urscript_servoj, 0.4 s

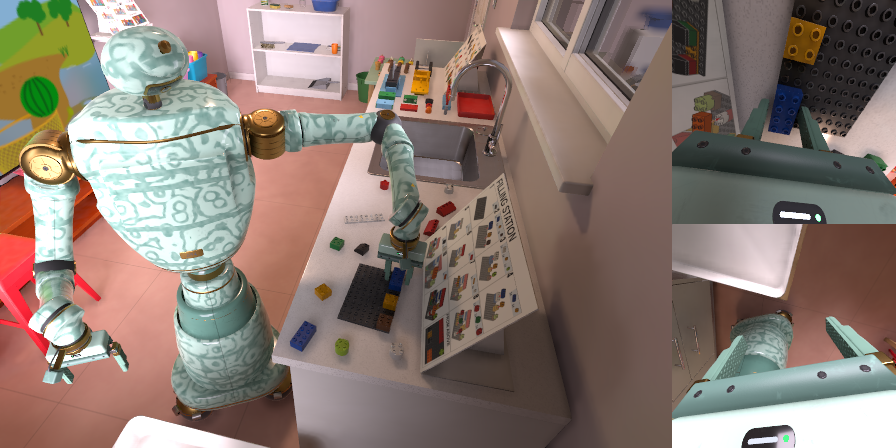R joints 10 21 -15 117 142 149 143, 362 -241 335, 0 0 -100, 0 -100 0, 110. L joints 79 91 -87 105 112 -89 6, 362 514 455, 1 0 -100, -57 -83 -1, 42. Torso joints 346. Base. Camera 965 169 1196, -74 21 -64, 27 96 1
servoj([0.1753, 0.3654, -0.2674, 2.0463, 2.4743, 2.6082, 2.5013]) # right
rq_move(0) # right
servoj([1.3702, 1.5862, -1.5241, 1.8298, 1.9581, -1.5534, 0.1097]) # left
rq_move(159) # left
set_torso([0.346])
set_base([0.000, 0.000, 0.0000])

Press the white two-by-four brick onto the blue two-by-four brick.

servoj([0.1745, 0.3649, -0.2674, 2.0464, 2.4740, 2.6077, 2.5016]) # right
servoj([1.3984, 1.7728, -1.4462, 1.9246, 2.0714, -1.6729, 0.1465]) # left
rq_move(144) # left
set_base([0.000, 0.000, -0.0001])
